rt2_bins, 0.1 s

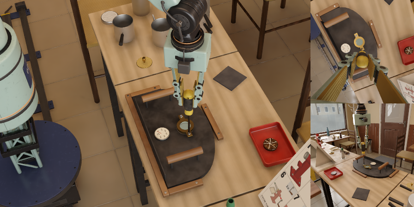R 618 -546 216, 0 0 -100, 85 -52 0, 31. Camera 283 -1513 1411, 15 63 -76, 95 -30 -6

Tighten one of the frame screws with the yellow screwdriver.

0 128 128 128 128 128 158 226
